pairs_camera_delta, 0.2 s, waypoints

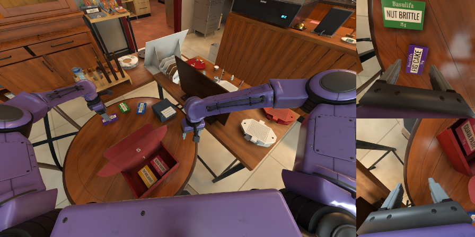R 65 82 611, 0 58 82, -97 18 -13, 66. L -456 -27 752, 0 58 82, 53 69 -49, 74. Base. Head -4 55. Camera 659, 0 -57 -82

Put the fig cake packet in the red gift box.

R: position x=+0 y=+0 z=+0 | L: position x=+0 y=+20 z=+30 rotation rx=+0.1 ry=+0.7 rz=+1.3 | base forward=+0 left=+0 turn_left=+0.0 | head pan=-0.1 tilt=-0.1
